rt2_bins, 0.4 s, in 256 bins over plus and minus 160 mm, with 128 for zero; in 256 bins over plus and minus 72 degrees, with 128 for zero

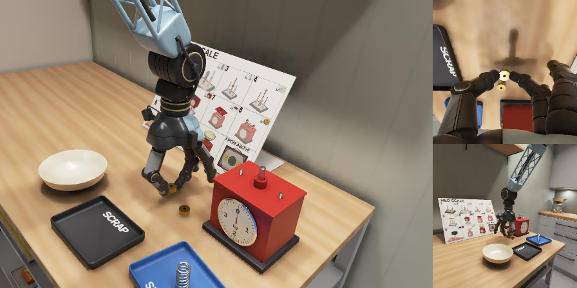R 656 -273 47, -2 -1 -100, 90 -44 -2, 18, tips 0 -23 175, 30 94 176, 0 18 177, -30 95 176. Camera 72 -541 514, 84 25 -49, 34 -94 9

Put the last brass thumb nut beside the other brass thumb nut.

0 129 129 112 128 128 128 251 128 128 128 128 128 128 128 128 128 128 128 128
